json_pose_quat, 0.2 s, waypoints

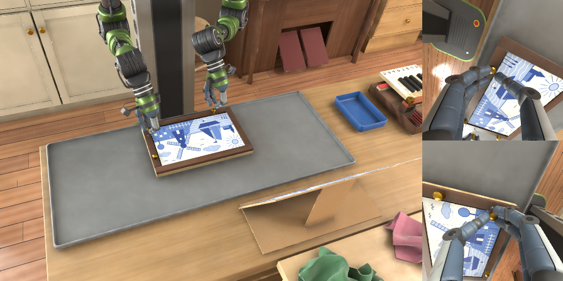R 415 -200 834, -5 -2 -100, -94 -34 5, 6, tips 0 -13 144, 12 10 146, -12 10 146. L 370 52 840, -5 -2 -100, 94 34 -5, 6, tips 0 12 145, 12 -11 146, -12 -12 147. Base. Camera 1275 -333 1704, -63 26 -73, 35 94 4
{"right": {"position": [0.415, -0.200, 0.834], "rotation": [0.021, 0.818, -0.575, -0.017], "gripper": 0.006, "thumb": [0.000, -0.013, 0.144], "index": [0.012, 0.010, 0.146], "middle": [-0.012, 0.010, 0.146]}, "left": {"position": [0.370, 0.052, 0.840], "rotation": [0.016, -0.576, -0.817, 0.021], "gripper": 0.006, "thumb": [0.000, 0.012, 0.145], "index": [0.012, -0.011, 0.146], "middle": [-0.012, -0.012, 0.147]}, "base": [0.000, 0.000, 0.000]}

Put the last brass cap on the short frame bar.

{"right": {"position": [0.417, -0.207, 0.825], "rotation": [0.022, 0.816, -0.578, -0.017], "gripper": 0.000, "thumb": [0.000, -0.008, 0.142], "index": [0.012, 0.004, 0.144], "middle": [-0.012, 0.006, 0.144]}, "left": {"middle": [-0.012, -0.011, 0.146]}}
